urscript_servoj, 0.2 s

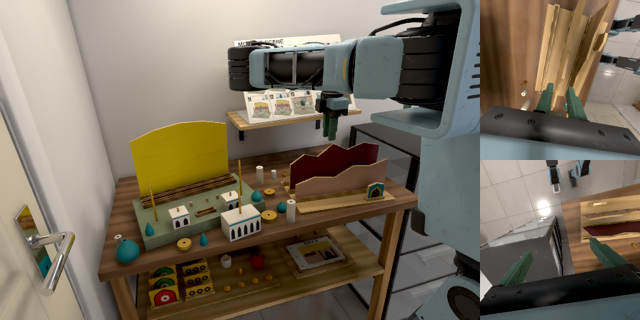R joints 100 38 -82 125 -86 96 -93, 341 -132 279, 0 0 -100, 0 100 0, 110. L joints 97 37 -94 111 -94 86 -21, 407 143 199, 0 0 -100, -100 9 0, 26. Torso joints 506. Base. Camera -337 633 513, 88 -23 -41, -28 -96 -5
servoj([1.7429, 0.6668, -1.4337, 2.1798, -1.5005, 1.6841, -1.6243]) # right
rq_move(0) # right
servoj([1.6950, 0.6502, -1.6330, 1.9455, -1.6450, 1.5017, -0.3622]) # left
rq_move(195) # left
set_torso([0.506])
set_base([0.000, 0.000, 0.0000])

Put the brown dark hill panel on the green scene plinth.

servoj([1.7432, 0.6663, -1.4333, 2.1804, -1.5002, 1.6839, -1.6233]) # right
servoj([1.6813, 0.6139, -1.6363, 1.9495, -1.6660, 1.4917, -0.3314]) # left
set_base([0.000, 0.000, -0.0001])
